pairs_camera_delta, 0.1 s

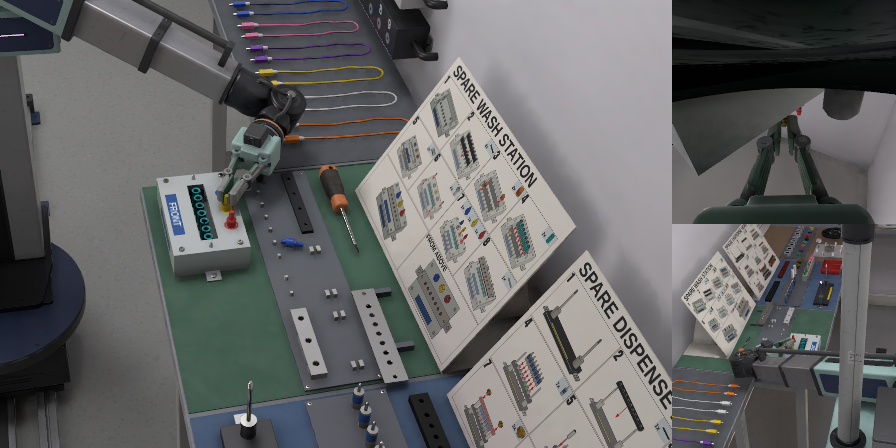R -172 -51 1642, -34 66 -67, 94 29 -19, 8. Base. Camera 1137, 9 -74 -66

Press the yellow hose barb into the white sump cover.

rotation rx=+0.1 ry=+0.0 rz=+0.0 grip=-8 | base forward=+0 left=+0 turn_left=+0.0
